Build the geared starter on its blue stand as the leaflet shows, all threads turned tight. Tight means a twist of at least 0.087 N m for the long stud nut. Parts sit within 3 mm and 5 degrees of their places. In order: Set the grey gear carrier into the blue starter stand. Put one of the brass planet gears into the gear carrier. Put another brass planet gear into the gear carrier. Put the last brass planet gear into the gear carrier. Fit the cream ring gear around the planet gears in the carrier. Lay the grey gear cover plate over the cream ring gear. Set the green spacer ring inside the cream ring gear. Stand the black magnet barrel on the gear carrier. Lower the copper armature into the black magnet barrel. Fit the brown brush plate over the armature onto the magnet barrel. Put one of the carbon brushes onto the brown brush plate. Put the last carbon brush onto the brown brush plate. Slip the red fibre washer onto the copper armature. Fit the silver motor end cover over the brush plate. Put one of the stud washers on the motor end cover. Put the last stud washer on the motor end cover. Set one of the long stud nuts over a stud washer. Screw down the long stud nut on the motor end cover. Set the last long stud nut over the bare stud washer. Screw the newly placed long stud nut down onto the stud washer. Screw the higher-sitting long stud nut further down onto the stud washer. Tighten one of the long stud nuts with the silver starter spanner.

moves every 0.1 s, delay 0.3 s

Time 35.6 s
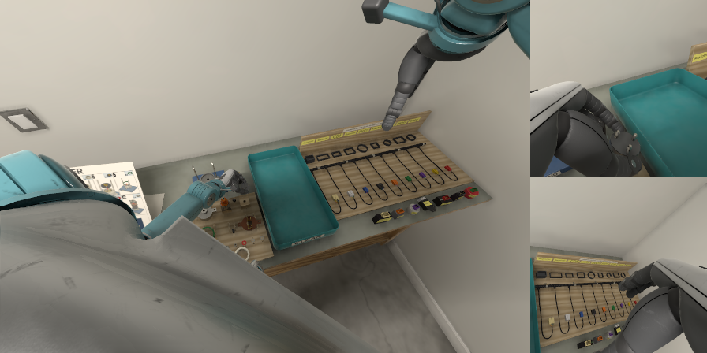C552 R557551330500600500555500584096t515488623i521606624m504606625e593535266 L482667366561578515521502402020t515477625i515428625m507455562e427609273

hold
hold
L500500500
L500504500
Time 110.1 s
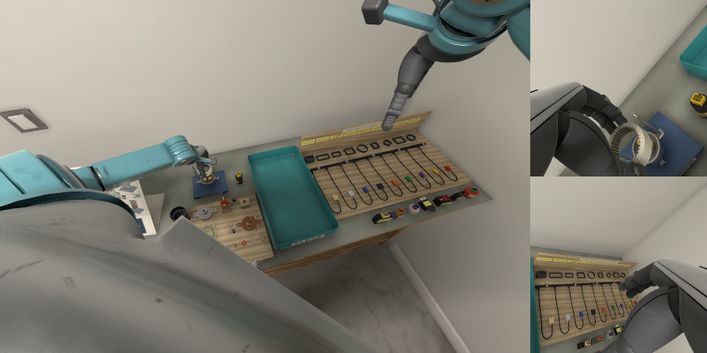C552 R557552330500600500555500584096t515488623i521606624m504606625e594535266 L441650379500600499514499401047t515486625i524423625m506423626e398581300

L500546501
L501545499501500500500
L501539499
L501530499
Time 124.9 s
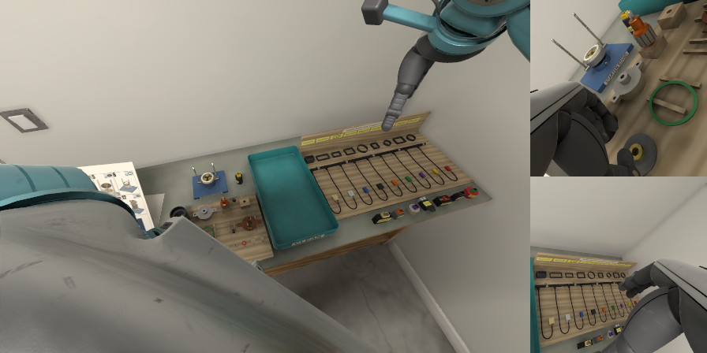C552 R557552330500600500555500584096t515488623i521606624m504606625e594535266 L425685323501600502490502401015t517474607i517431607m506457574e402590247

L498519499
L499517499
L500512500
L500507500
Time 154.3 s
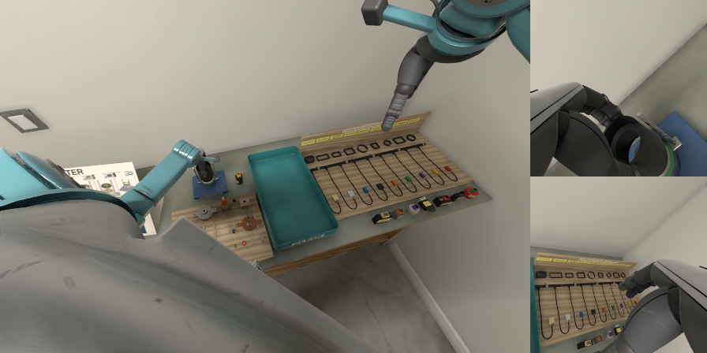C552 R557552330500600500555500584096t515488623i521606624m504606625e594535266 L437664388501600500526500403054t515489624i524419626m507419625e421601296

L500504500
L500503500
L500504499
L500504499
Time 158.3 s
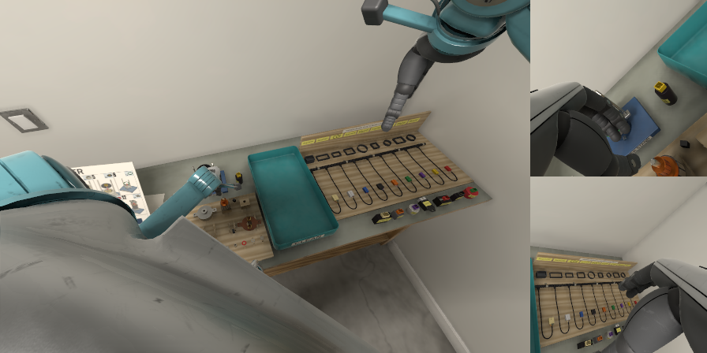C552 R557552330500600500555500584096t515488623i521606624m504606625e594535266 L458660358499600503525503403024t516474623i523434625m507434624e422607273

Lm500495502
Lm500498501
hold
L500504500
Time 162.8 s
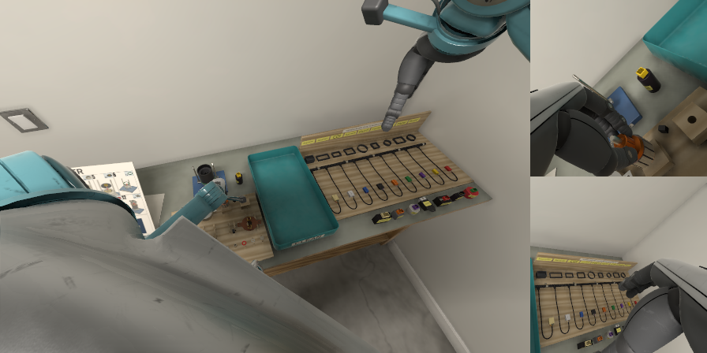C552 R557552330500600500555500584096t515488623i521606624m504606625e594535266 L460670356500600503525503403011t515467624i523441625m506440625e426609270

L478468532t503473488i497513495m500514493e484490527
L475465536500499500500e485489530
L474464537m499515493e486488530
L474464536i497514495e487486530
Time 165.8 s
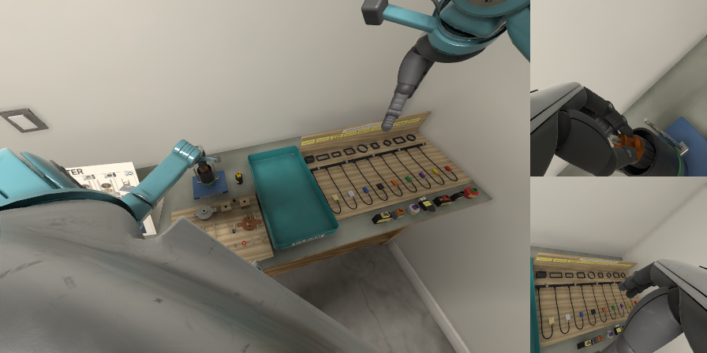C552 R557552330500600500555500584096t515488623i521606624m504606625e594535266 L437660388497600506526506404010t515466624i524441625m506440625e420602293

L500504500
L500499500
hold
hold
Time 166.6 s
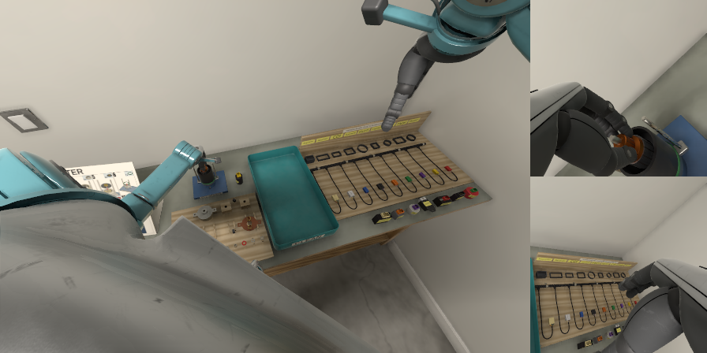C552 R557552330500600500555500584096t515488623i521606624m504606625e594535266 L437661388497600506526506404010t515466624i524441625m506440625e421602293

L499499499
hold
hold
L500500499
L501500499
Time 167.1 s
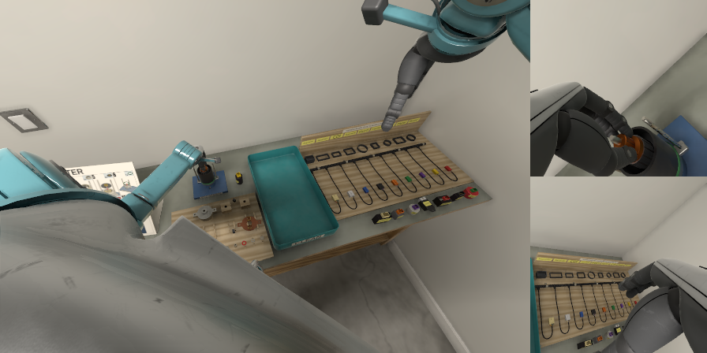C552 R557552330500600500555500584096t515488623i521606624m504606625e594535266 L437661388497600506526506404010t515466624i524441625m506440625e421602293

hold
L502499500
hold
L501499501
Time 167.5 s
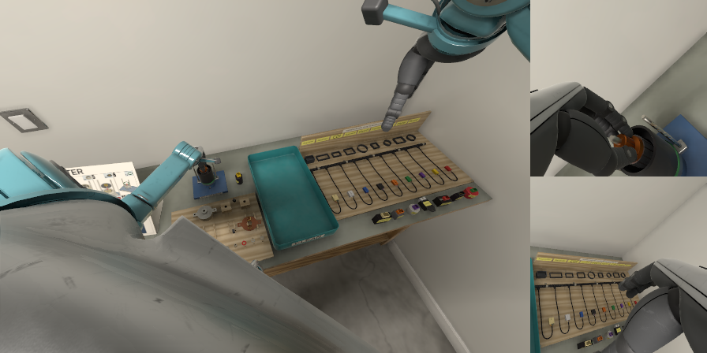C552 R557552330500600500555500584096t515488623i521606624m504606625e594535266 L437661388497600506526506404010t515466624i524441625m506440625e420602293

hold
L500499501
L499499502
hold
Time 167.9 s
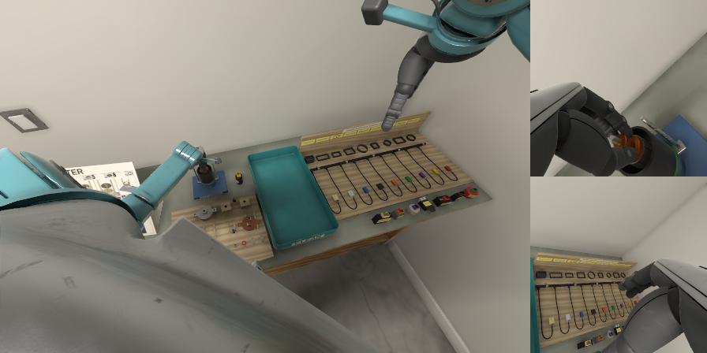C552 R557552330500600500555500584096t515488623i521606624m504606625e594535266 L437661388497600506526506404010t515466624i524441625m506440625e421602293

L499499501
L499499500
L498499499
Lt503474490m499516492
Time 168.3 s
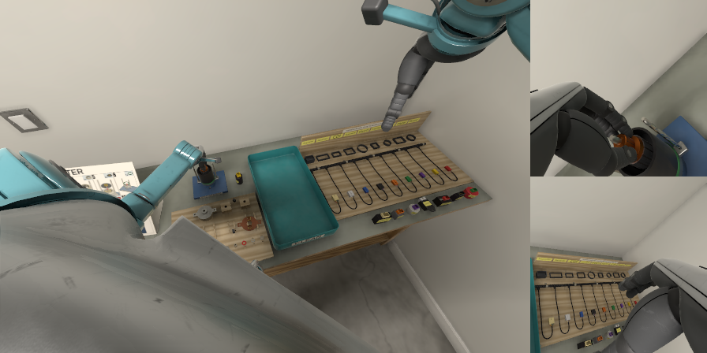C552 R557552330500600500555500584096t515488623i521606624m504606625e594535266 L437661388497600506526506404010t515466624i524441625m506440625e421602294

L499499498
L501500499
hold
L502502500
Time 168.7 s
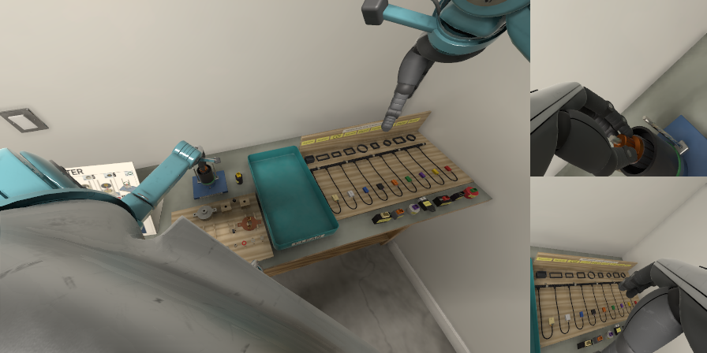C552 R557552330500600500555500584096t515488623i521606624m504606625e594535266 L437661388497600506526506404010t515466624i524442625m506440625e421602293

L501504500
L501505500
L500505500
L500505500
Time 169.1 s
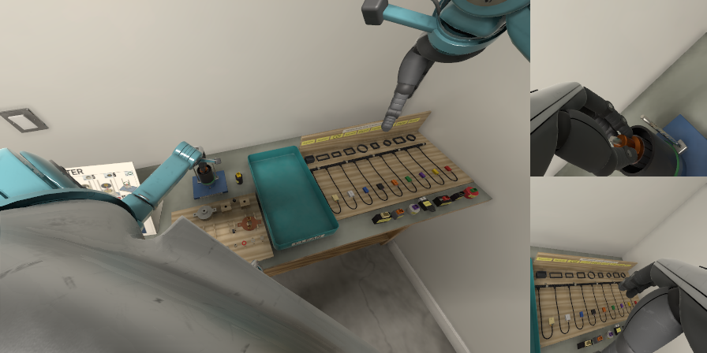C552 R557552330500600500555500584096t515488623i521606624m504606625e594535266 L437662388497600506526506404010t515467624i524442625m506441625e421602293

L500505500
L500503500
hold
hold
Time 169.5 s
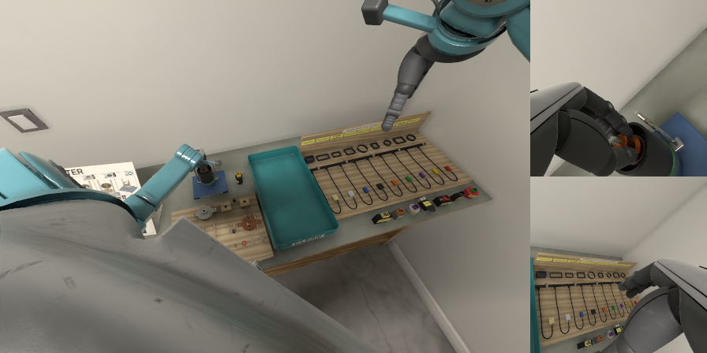C552 R557552330500600500555500584096t515488623i521606624m504606625e594535266 L437664388497600506526506404010t515467624i524442625m506441625e422603293

Lt503475490m500514493
L500500500t501487496i499506498m500507497
Lt500501500i500499500m499500500
Lm500499500
L500499499t500501500i500498500m500498500
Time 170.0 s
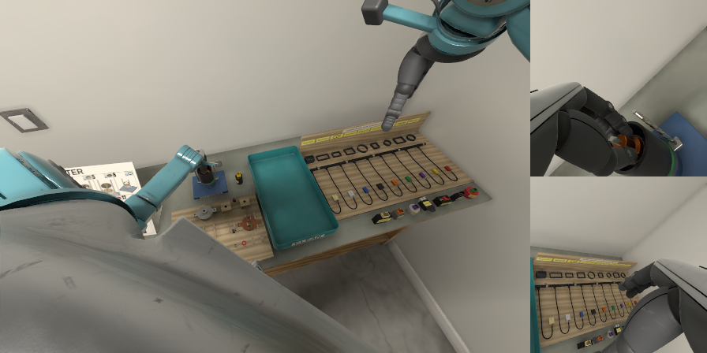C552 R557552330500600500555500584096t515488623i521606624m504606625e594535266 L437665388497600506526506404010t515467624i524442625m506441625e422603293

Lt500501500i500498500m500498500
L500499500t500503500i500497500m500497500
L500496500t500505500i500494500m500495500
L500491500t500504500i500495500m501496499
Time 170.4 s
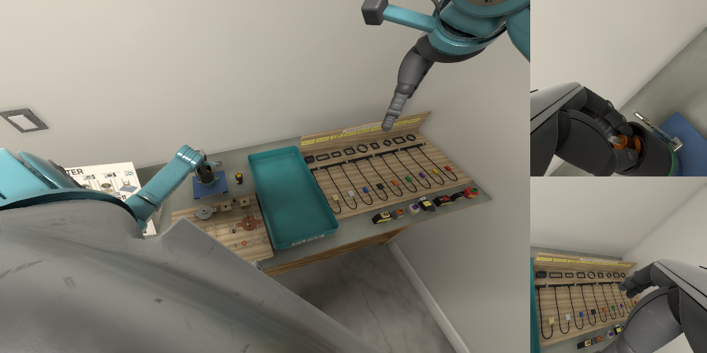C552 R557552330500600500555500584096t515488623i521606624m504606625e594535266 L437665388497600506526506404015t515469624i524440625m505438626e422603293

L500484500t500502500i500497500
L500478500m501500500
L500476500
L500479500
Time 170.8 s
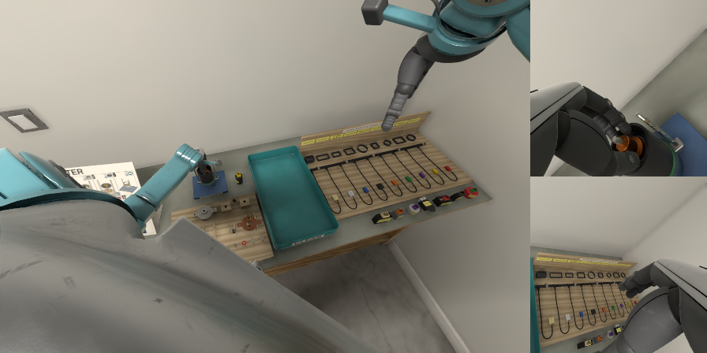C552 R557552330500600500555500584096t515488623i521606624m504606625e594535266 L437663388497600506526506404023t515473624i524434625m506434626e422603293

L500487500
hold
hold
hold
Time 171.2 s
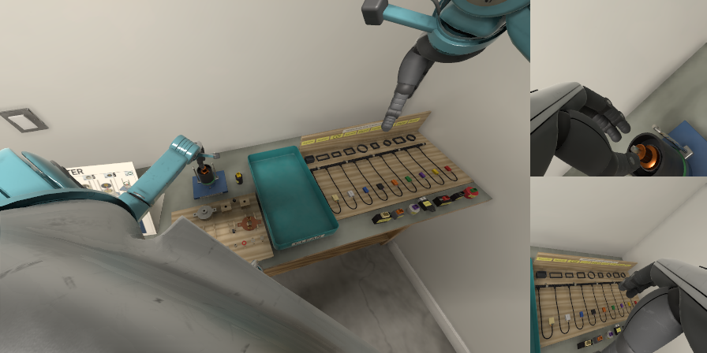C552 R557552330500600500555500584096t515488623i521606624m504606625e594535266 L437654388497600506526507404024t515473624i524434625m507434625e419601293

Lt500501500i500498501
Lt500509502i499489503m499508494
Lt500523502i497475502m498521476
Lt500533499i495468499m499523459
Lt501531497i493472496m500513458
Li497484496m501503476
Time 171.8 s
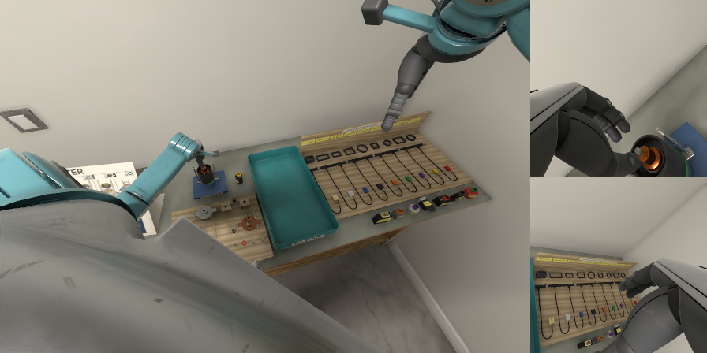C552 R557552330500600500555500584096t515488623i521606624m504606625e594535266 L437653388497600506526506404027t515475625i524430626m506435624e418601293

Lt500509498i496493498m501499488
hold
hold
L507504493t500495501i499507501
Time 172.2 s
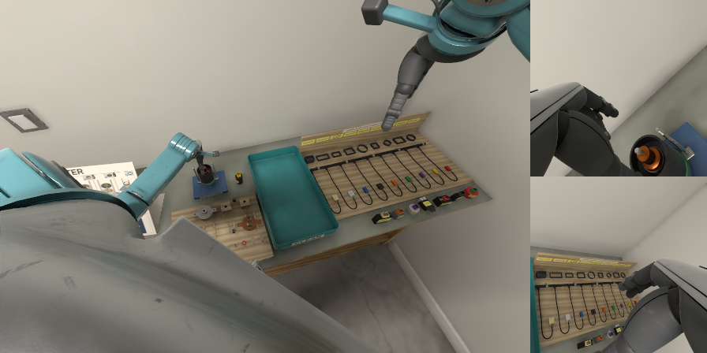C552 R557552330500600500555500584096t515488623i521606624m504606625e594535266 L437653388497600506526506404068t515510624i518396625m506457579e418601293

L516508484499501500500t500490502i499513502
L525513474499502500500t500488501i500517496
L531516468499502500500t500488499i500514492
L535518465499502500500t500490495i500512486e511511476
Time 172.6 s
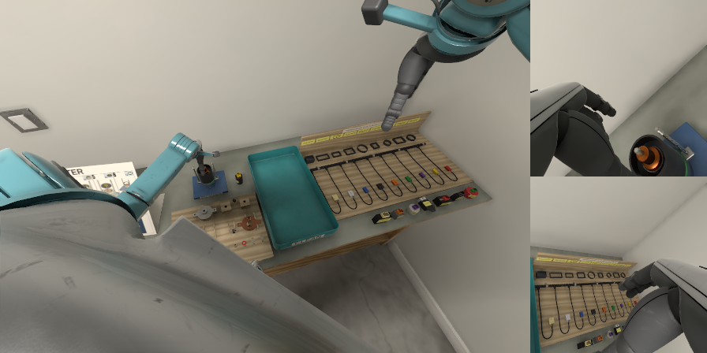C552 R557552330500600500555500584096t515488623i521606624m504606625e594535266 L438653387497600506526506404070t515511623i516396624m506456575e419602292

L536518464499503500500t500490489i500504493
L536518464499503500500t500489484i500504492
L535519464499502499500t501491493i500503498m500500499
L536519465499502499500t500493502i501510494m500500497
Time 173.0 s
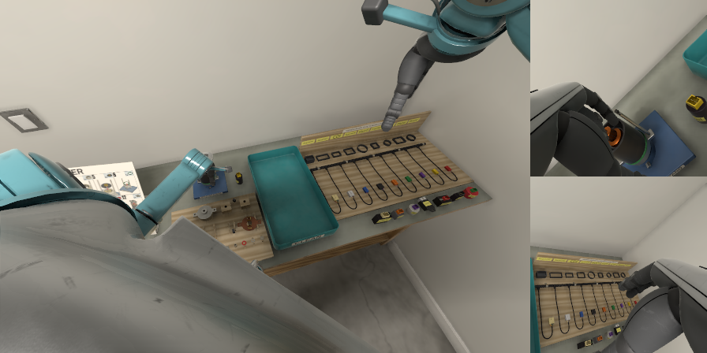C552 R557552330500600500555500584096t515488623i521606624m504606625e594535266 L450659375497600504523505403044t515496623i515417617m506456575e423606284

L536519464499503500500t500500499i500501497m500500499
L536518464499503500500t499498497i500501500e511504485
L535518464499502500500t500502494i500496500m500500501e505502491
L534519465499502500500t500501496i500498500e503501497
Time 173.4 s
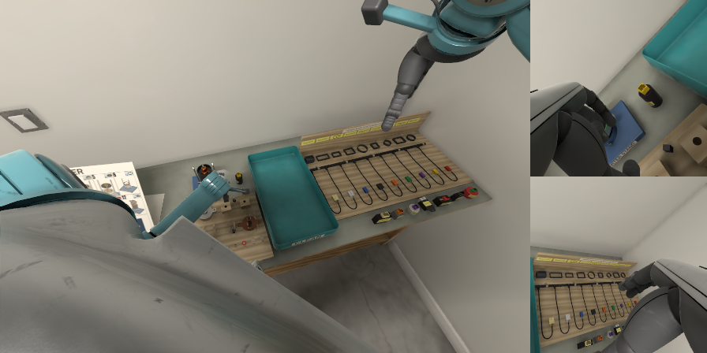C552 R557552330500600500555500584096t515488623i521606624m504606625e594535266 L465667360498600503520504402030t516484613i516423610m506456574e430610274

L532520468498502499500e505501500
L521521479e503500505
L510521490e503500506
L503514497500501500500
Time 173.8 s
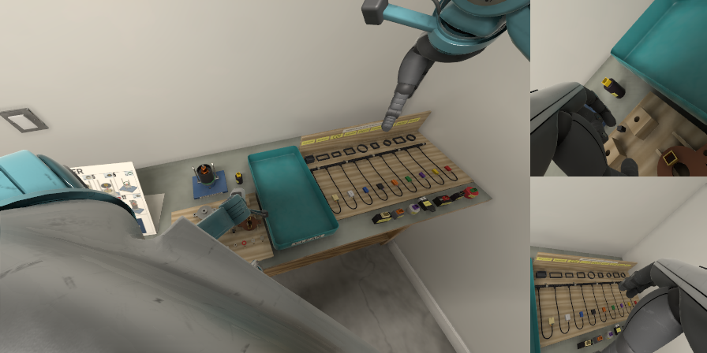C552 R557552330500600500555500584096t515488623i521606624m504606625e594535266 L480675345498600503517503401030t516484609i516422609m506456574e433611269

hold
hold
L499500500
hold
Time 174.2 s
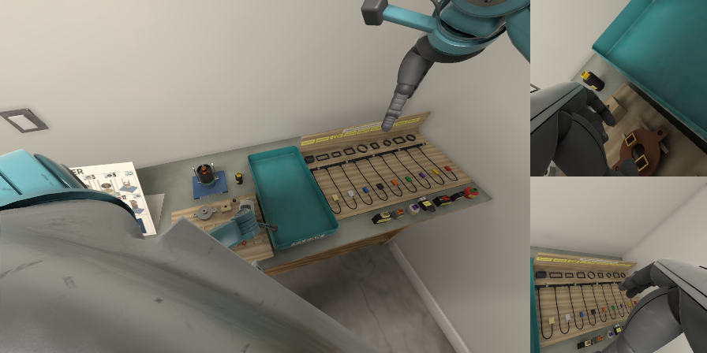C552 R557552330500600500555500584096t515488623i521606624m504606625e594535266 L486683339498600501515502401031t516485608i516422608m506456574e435612270

hold
L499508501499500499500
L499515501498500499500
L500518501
L500518501
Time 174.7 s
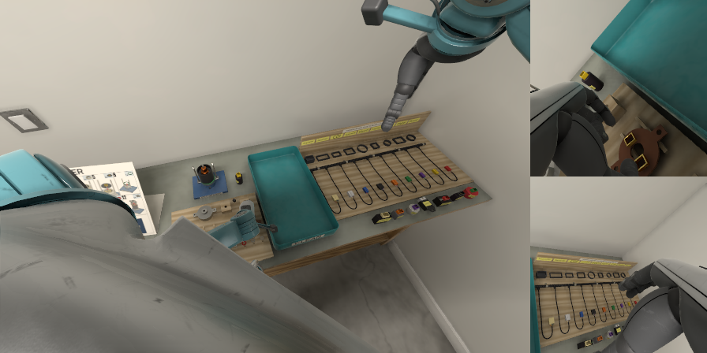C552 R557552330500600500555500584096t515488623i521606624m504606625e594535266 L486683339498600501515502401031t516485608i516422608m506456574e435612270

L500514501500500499500
L500509500
hold
hold
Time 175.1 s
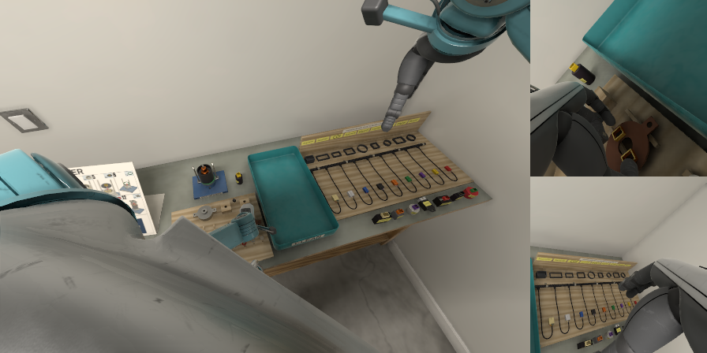C552 R557552330500600500555500584096t515488623i521606624m504606625e594535266 L485691339499600500515500401031t516485608i516422608m506456574e437612272

hold
Lt501496498i501505499
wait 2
Li500501500
Lt499497500i500503499m500500498
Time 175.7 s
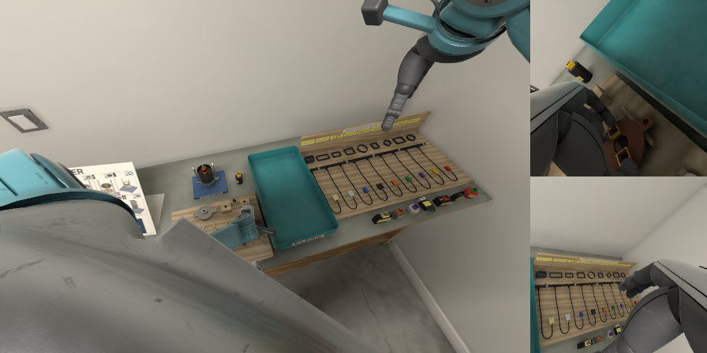C552 R557552330500600500555500584096t515488623i521606624m504606625e594535266 L485692339500600500515500401030t516484608i516422608m506456574e438612272

Li500504499m500500497
Lt499496500
Lt500496499m501500497
Lm501500497
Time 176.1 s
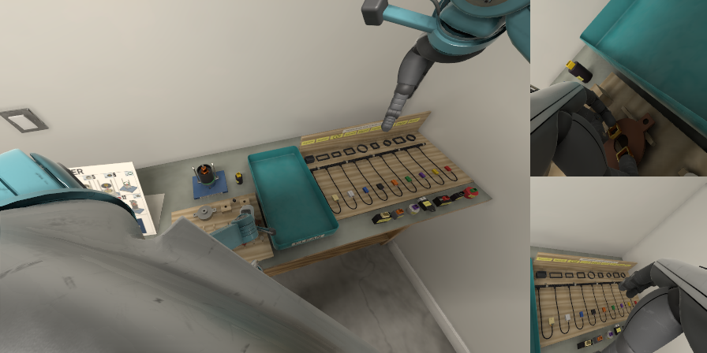C552 R557552330500600500555500584096t515488623i521606624m504606625e594535266 L485692339500600500515500401026t516482606i516424608m506456573e438612272

Lm500500497
hold
L500500500t501496499i501505499m500500497
L500496500
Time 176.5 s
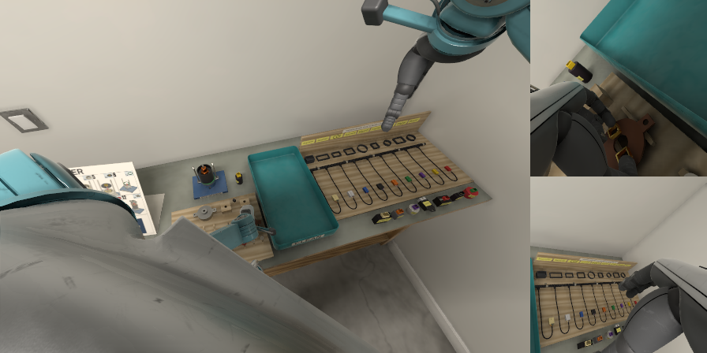C552 R557552330500600500555500584096t515488623i521606624m504606625e594535266 L485692339500600500515500401026t516482607i516424608m507456569e438612272

L499489501
L493480508m500500497
L485473515500499500500
L476471525501498500500
L469473532501497500500m500499499e476492517
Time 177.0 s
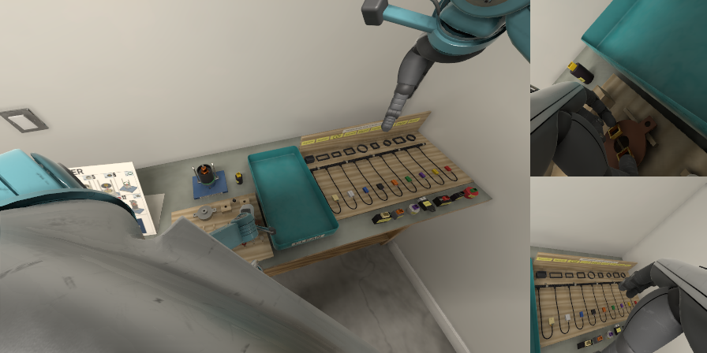C552 R557552330500600500555500584096t515488623i521606624m504606625e594535266 L485690339500600500515500401026t517482607i517425608m507456566e437612272

L465475536
L465474536501498501500
L465474536501497501500
L466475535501497500500
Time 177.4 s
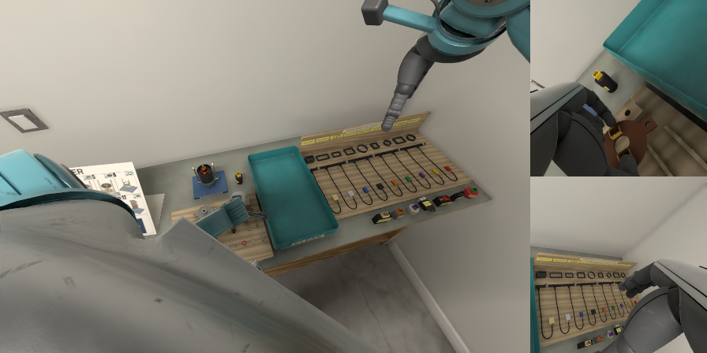C552 R557552330500600500555500584096t515488623i521606624m504606625e594535266 L476679349500600501517501402026t517482607i517425608m506456563e429610276

L466475536502498500500
L465474536502498500500e481484521
L465474536501498500500e482483522
L465475535501497500500e484483522
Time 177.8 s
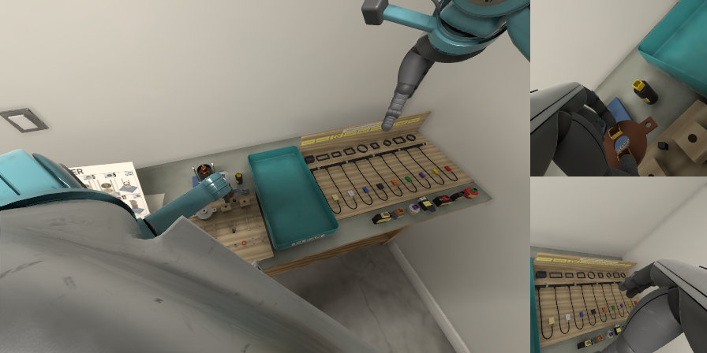C552 R557552330500600500555500584096t515488623i521606624m504606625e594535266 L461668364499600502521502402026t517482607i517425608m506455563e420605284

L466477535501497501500
L468480533501498501500
L477496523501499500500
L488511511501499500500
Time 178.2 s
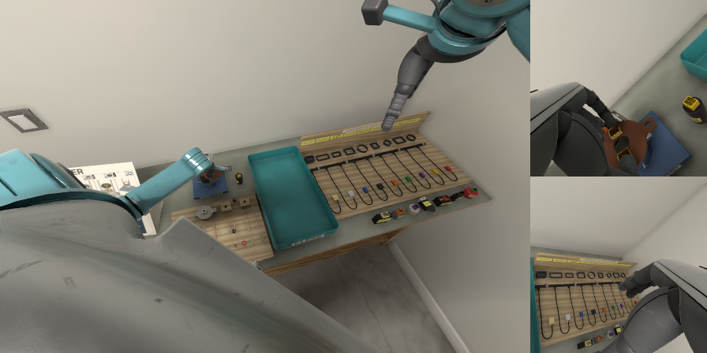C552 R557552330500600500555500584096t515488623i521606624m504606625e594535266 L447657378499600503524503403026t517482607i517425608m506455563e413598292

L497513503
L500505501
hold
hold
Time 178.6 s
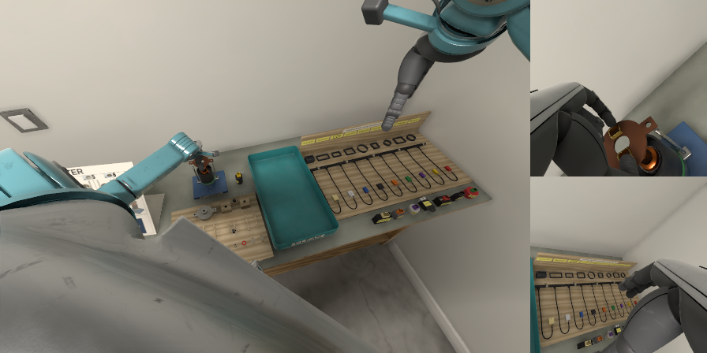C552 R557552330500600500555500584096t515488623i521606624m504606625e594535266 L437655388499600504526504404026t517482607i517425608m506455563e411595298

L500500499500500498500
L500501499500500497500
L499501500500500496500
L499500500500500496500
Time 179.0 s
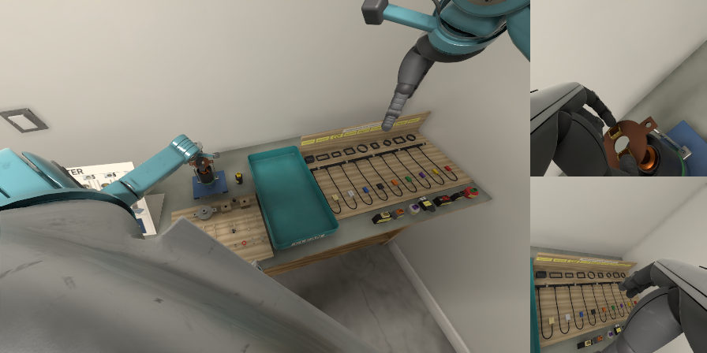C552 R557552330500600500555500584096t515488623i521606624m504606625e594535266 L437656389498600505526505404026t517482607i517425608m506455563e412595298

L499500500500501496500
L499501500500501496500
L499501500500500496500
L500501500500500496500
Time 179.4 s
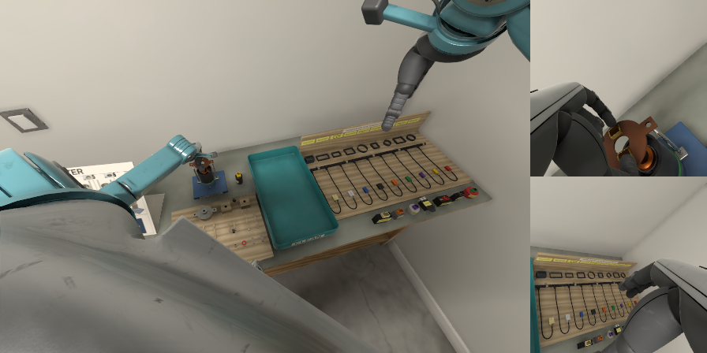C552 R557552330500600500555500584096t515488623i521606624m504606625e594535266 L437657389504600505526503404026t517482607i517425608m506455563e411595297

L500501500500500496500
L499501499500500496500t499496499
hold
L500500500
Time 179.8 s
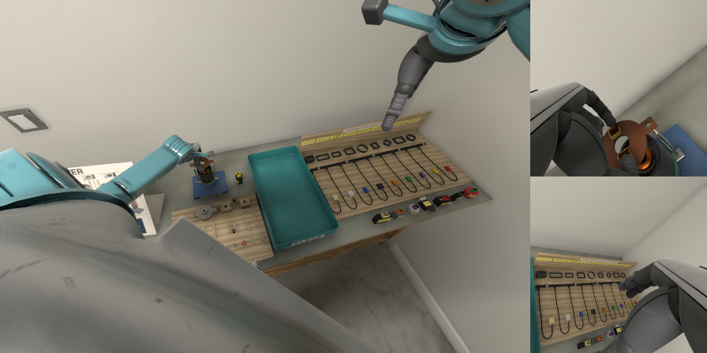C552 R557552330500600500555500584096t515488623i521606624m504606625e594535266 L437657389509599505526502403026t517482607i517425608m506455563e410594297

hold
hold
hold
L500501500
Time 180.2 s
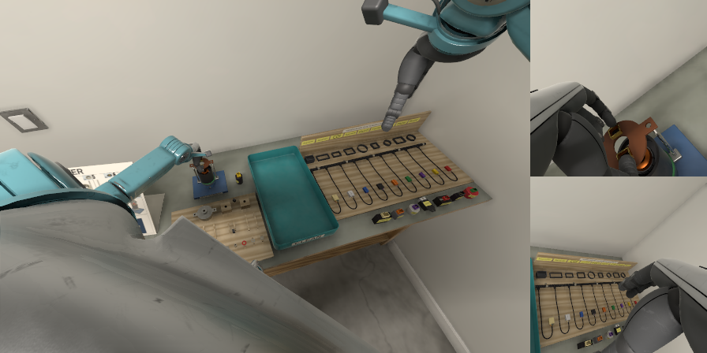C552 R557552330500600500555500584096t515488623i521606624m504606625e594535266 L437657389513599505526501403026t516481607i517425608m506455563e409594296

L500502500500499499500
L501503500
L501504500500499499500
L500505500
L499505500
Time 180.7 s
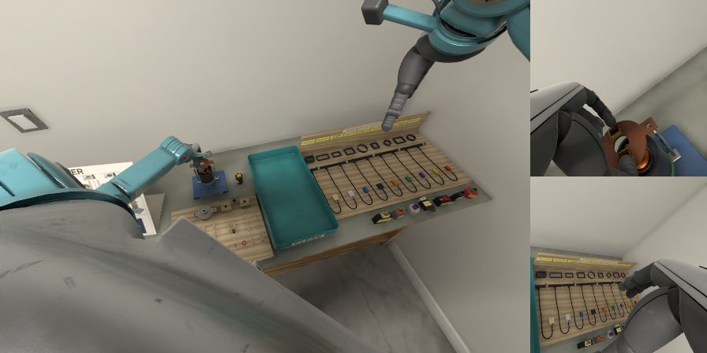C552 R557552330500600500555500584096t515488623i521606624m504606625e594535266 L437658388514599505527501404026t516481607i517425608m506455563e410594296

L500505500
L500505500
L500505500
L500505500
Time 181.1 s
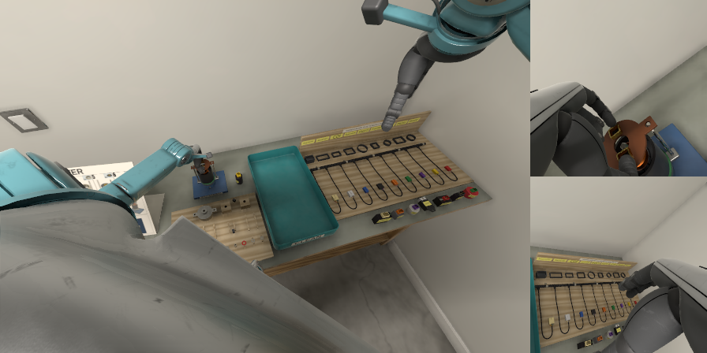C552 R557552330500600500555500584096t515488623i521606624m504606625e594535266 L437660388514599505527501404026t516481607i517425608m506455563e410595296

L500505500
L500505500
L500505500
L500505500
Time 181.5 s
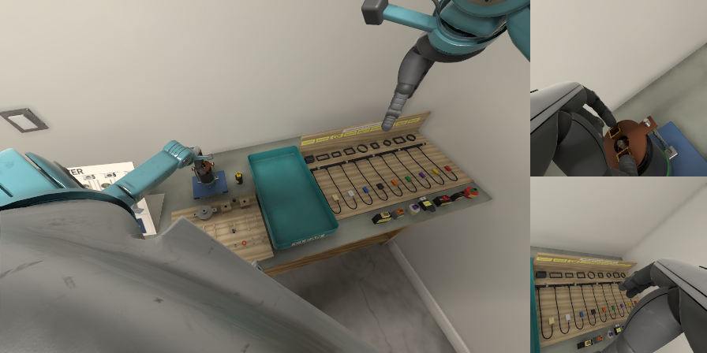C552 R557552330500600500555500584096t515488623i521606624m504606625e594535266 L437662388514599505527501404026t516481607i517425608m506455563e411596296

L500505500
L500505500
L500506500
L500505500
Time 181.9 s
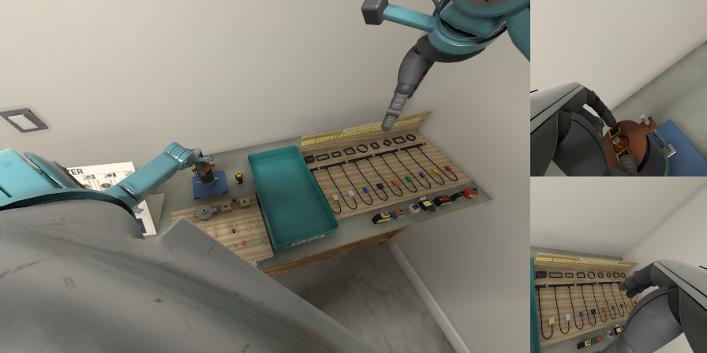C552 R557552330500600500555500584096t515488623i521606624m504606625e594535266 L437664388514599505527501404026t516481607i517425608m506455563e412596297

L500504500
hold
hold
L500500500
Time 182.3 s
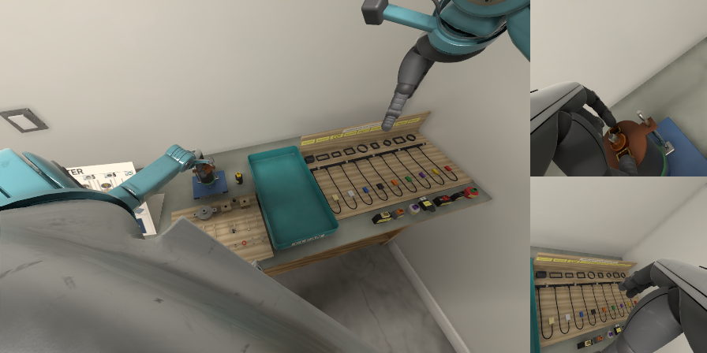C552 R557552330500600500555500584096t515488623i521606624m504606625e594535266 L437666388514599505527501404026t516481607i517425608m506455563e414597297

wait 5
Lt500498500i500503499
Lt500500501i500501500
L500499500t499501500i500499500
Lt499502500i500498500
L499498500t500502500i500497500
L500496500t500502500m500501505
L500490500m500502507
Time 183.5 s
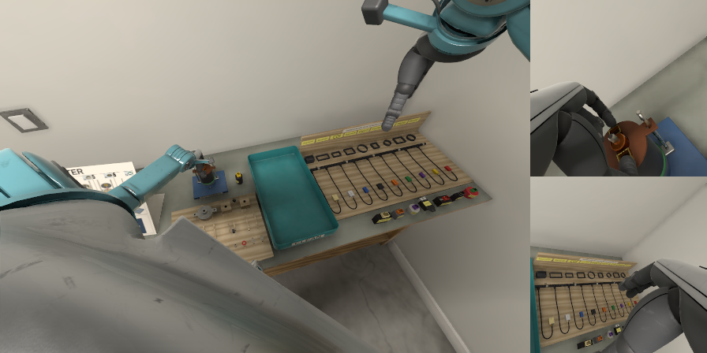C552 R557552330500600500555500584096t515488623i521606624m504606625e594535266 L437666388514599505527501404027t516482607i517424608m506455563e414597297

L500485500t500501500m500502508
L500481500i499500500m500500506
L500480499m500499504
L500486500m500499503
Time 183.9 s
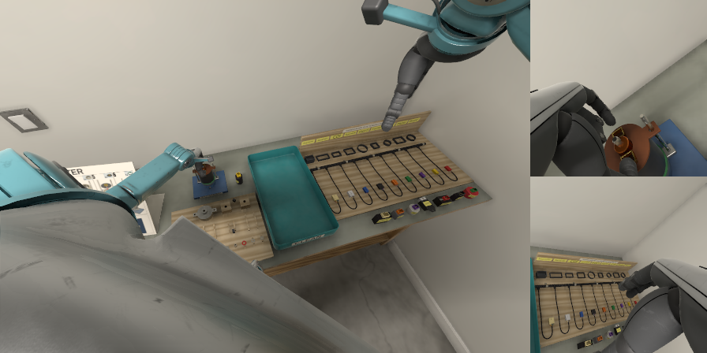C552 R557552330500600500555500584096t515488623i521606624m504606625e594535266 L437663388514599505527501404029t516484607i516422608m506457568e413596296

hold
hold
hold
Lt501500501i500499502
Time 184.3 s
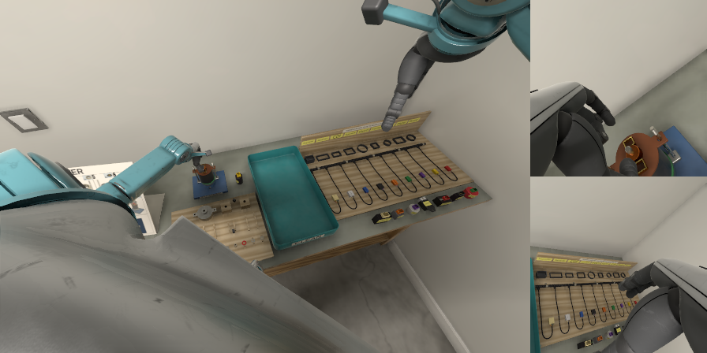C552 R557552330500600500555500584096t515488623i521606624m504606625e594535266 L437657388514599505527501404030t516484607i516422608m506457574e410594296

Lt502504508i499493510
Lt502513515i499483516
Lt500522515i500479514
Lt497523508i501484506
Lt500516502i501492501
Lt499507499i501495499
